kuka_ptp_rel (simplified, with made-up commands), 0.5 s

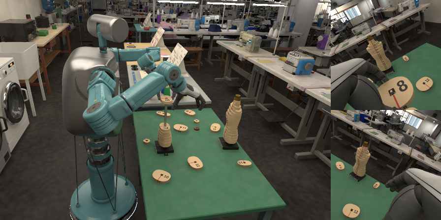R joints 139 94 -103 114 -81 76 -151, 418 -401 423, 0 31 -95, 100 0 0, 96, tips 15 -11 123, 21 103 125, 4 104 125. L joints 100 4 -83 117 54 -94 115, 391 -107 336, -1 -31 -95, -100 1 0, 56, tips 15 -12 124, 21 -83 125, 4 -82 125. Torso joints 297. Base. Camera 133 -1259 866, 19 87 -46, 98 -20 4

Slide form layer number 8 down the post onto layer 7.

R: PTP_REL {A1 0.20, A2 -0.14, A3 0.23, A4 -0.11, A5 0.14, A6 0.30, A7 0.09}
L: PTP_REL {A1 -5.68, A2 0.41, A3 -7.55, A4 0.47, A5 -8.65, A6 3.53, A7 2.72}
L: GRIP(40.9)
SET_torso({t1 -1.9})
